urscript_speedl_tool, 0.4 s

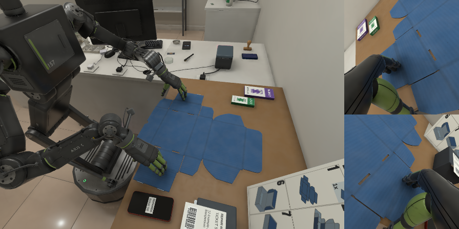R -120 588 317, -8 100 -4, 97 6 -24, 96, tips 15 -12 123, 21 106 124, 5 106 125, -13 107 122, -28 104 102. L -27 588 704, -5 100 6, -97 -7 25, 96, tips 15 12 123, 21 -106 124, 4 -105 125, -13 -107 122, -28 -104 102. Base. Camera 609, -4 72 69, 100 6 0

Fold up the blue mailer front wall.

speedl(in_tool([-0.020, 0.089, -0.011, 0.01, 0.02, 0.14]), a=5) # right
rq_move(0) # right
set_thumb([0.000, 0.000, 0.000]) # right
set_index([0.000, 0.000, 0.000]) # right
set_middle([0.000, 0.000, 0.000]) # right
set_ring([0.000, 0.000, 0.000]) # right
set_little([0.000, 0.000, 0.000]) # right
speedl(in_tool([-0.004, -0.141, -0.017, 0.00, -0.01, 0.12]), a=5) # left
rq_move(0) # left
set_thumb([0.000, 0.000, 0.000]) # left
set_index([0.000, 0.000, 0.000]) # left
set_middle([0.000, -0.006, 0.000]) # left
set_ring([0.000, 0.000, 0.000]) # left
set_little([0.000, 0.000, 0.000]) # left
set_base([0.000, 0.000, 0.000])
